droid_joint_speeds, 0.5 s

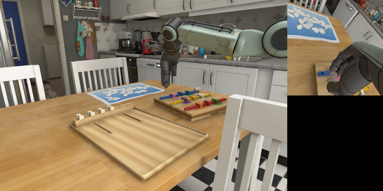R joints 13 14 89 -32 -84 60, 592 -221 123, 1 1 -100, 25 -97 0, 26, tips 19 33 148, 31 79 150, 8 79 150, -13 51 67. Torso joints 745. Camera 376 633 321, 34 -90 -28, -94 -35 -2

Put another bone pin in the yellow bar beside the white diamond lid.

[0.31, -0.08, 0.11, -0.13, -0.35, 0.45, 0.90, 0.000, 0.000, 0.000, 0.000, 0.000, 0.000, 0.000, 0.000, 0.000, 0.000, 0.000, 0.000, 0.000]
